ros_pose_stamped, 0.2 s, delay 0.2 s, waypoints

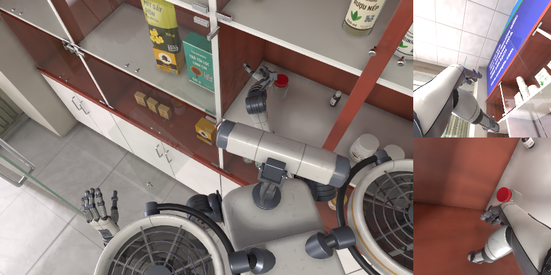R 554 -122 1539, 98 18 -8, 10 -82 -56, 74, tips 15 3 125, 21 91 126, 4 93 125, -12 95 122, -28 96 107. L 194 466 1518, 96 -12 27, 24 -22 -94, 96, tips 15 11 124, 21 -104 125, 4 -104 125, -13 -105 122, -28 -103 103. Camera -223 168 2466, 49 -5 -87, -21 -98 -6
right_pose: {position: {x: 0.5536, y: -0.1224, z: 1.5395}, orientation: {x: -0.719, y: 0.152, z: -0.628, w: 0.257}}
right_gripper: {position: 0.0736}
right_thumb: {thumb_x: 0.0153, thumb_y: 0.0034, thumb_z: 0.1252}
right_index: {index_x: 0.0209, index_y: 0.0909, index_z: 0.1258}
right_middle: {middle_x: 0.0041, middle_y: 0.0930, middle_z: 0.1253}
right_ring: {ring_x: -0.0124, ring_y: 0.0950, ring_z: 0.1217}
right_little: {little_x: -0.0280, little_y: 0.0959, little_z: 0.1067}
left_pose: {position: {x: 0.1943, y: 0.4663, z: 1.5181}, orientation: {x: -0.442, y: 0.412, z: -0.646, w: 0.467}}
left_gripper: {position: 0.0960}
left_thumb: {thumb_x: 0.0151, thumb_y: 0.0105, thumb_z: 0.1235}
left_index: {index_x: 0.0211, index_y: -0.1038, index_z: 0.1249}
left_middle: {middle_x: 0.0040, middle_y: -0.1043, middle_z: 0.1253}
left_ring: {ring_x: -0.0125, ring_y: -0.1049, ring_z: 0.1216}
left_little: {little_x: -0.0282, little_y: -0.1032, little_z: 0.1029}

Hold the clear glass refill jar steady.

right_pose: {position: {x: 0.5704, y: -0.1873, z: 1.5295}, orientation: {x: -0.815, y: 0.231, z: -0.502, w: 0.172}}
right_gripper: {position: 0.0794}
right_thumb: {thumb_x: 0.0153, thumb_y: -0.0011, thumb_z: 0.1243}
right_index: {index_x: 0.0209, index_y: 0.0947, index_z: 0.1250}
right_middle: {middle_x: 0.0041, middle_y: 0.0931, middle_z: 0.1253}
right_ring: {ring_x: -0.0124, ring_y: 0.0948, ring_z: 0.1217}
right_little: {little_x: -0.0271, little_y: 0.0962, little_z: 0.1065}
left_pose: {position: {x: 0.2019, y: 0.4544, z: 1.3881}, orientation: {x: -0.548, y: 0.430, z: -0.656, w: 0.289}}
left_thumb: {thumb_x: 0.0151, thumb_y: 0.0108, thumb_z: 0.1231}
left_index: {index_x: 0.0211, index_y: -0.1042, index_z: 0.1248}
left_middle: {middle_x: 0.0039, middle_y: -0.1047, middle_z: 0.1253}
left_little: {little_x: -0.0281, little_y: -0.1034, little_z: 0.1032}
